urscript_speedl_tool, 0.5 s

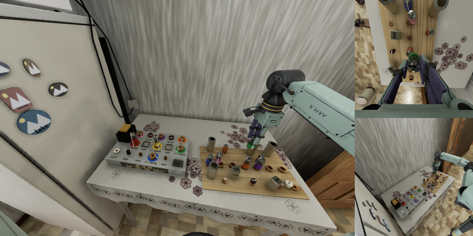R 337 365 369, 1 100 0, 11 0 99, 27. Base. Head 24 35. Camera 567, 0 58 82, 100 0 0

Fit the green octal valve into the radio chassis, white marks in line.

speedl(in_tool([0.231, 0.016, -0.018, 0.01, 0.01, 0.46]), a=5)
rq_move(219)
set_base([0.000, 0.000, 0.000])
set_head([0.00, 0.00])
